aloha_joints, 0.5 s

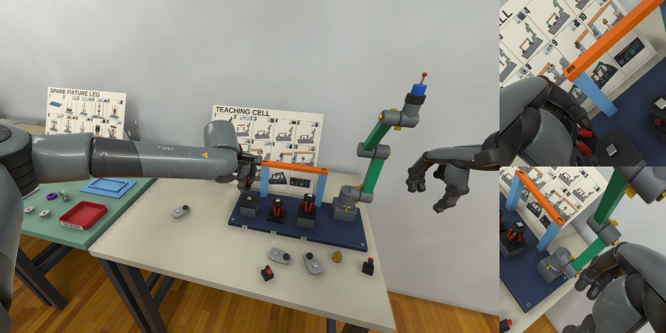R joints 45 70 -21 120 74 -82 29, 572 -218 254, 0 1 -100, 92 38 0, 43, tips 17 17 123, 26 76 125, 6 76 124, -13 40 67. L joints 86 72 -92 107 63 -50 65, 661 193 130, 0 -2 -100, -100 6 0, 31, tips 16 -20 123, 25 -66 124, 6 -70 124, -14 -43 56. Torso joints 537. Base. Head 17 33. Camera 136 25 552, 80 24 -55, 29 -96 0
[1.508, 1.252, -1.605, 1.872, 1.097, -0.874, 1.134, 0.33, 0.016, -0.020, 0.123, 0.025, -0.066, 0.124, 0.006, -0.070, 0.124, -0.014, -0.043, 0.056, 0.787, 1.219, -0.360, 2.094, 1.287, -1.435, 0.509, 0.44, 0.017, 0.017, 0.123, 0.026, 0.076, 0.125, 0.006, 0.076, 0.124, -0.013, 0.040, 0.067, 0.537, 0.000, 0.000, 0.000, 0.290, 0.580]

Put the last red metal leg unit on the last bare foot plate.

[1.483, 1.223, -1.648, 1.881, 0.979, -0.817, 1.220, 0.17, 0.021, -0.057, 0.110, 0.023, -0.048, 0.118, 0.006, -0.052, 0.116, -0.013, -0.042, 0.056, 0.788, 1.219, -0.359, 2.094, 1.289, -1.436, 0.509, 0.44, 0.017, 0.017, 0.123, 0.027, 0.076, 0.125, 0.006, 0.076, 0.124, -0.013, 0.040, 0.067, 0.536, 0.000, 0.000, 0.000, 0.287, 0.582]
